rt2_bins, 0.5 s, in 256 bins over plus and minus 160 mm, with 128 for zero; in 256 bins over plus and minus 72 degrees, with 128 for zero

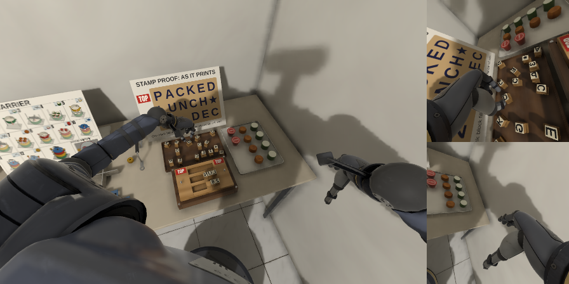R 458 -146 260, 0 0 -100, 100 0 0, 96, tips 15 -12 123, 21 106 124, 4 106 125, -13 107 122, -28 104 102. L 516 402 63, 0 0 -100, -95 31 0, 12, tips 15 -28 124, 16 -65 125, 6 -43 74, -10 -40 66, -21 -39 59. Base. Head 29 52. Camera 116 37 709, 53 30 -79, 49 -87 0

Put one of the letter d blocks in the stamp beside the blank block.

0 128 128 128 128 128 128 0 128 128 128 128 128 128 128 128 128 128 128 128 128 128 128 128 128 121 128 128 128 223 128 128 128 127 128 128 128 128 128 128 128 128 128 128 128 128 128 128 128 128
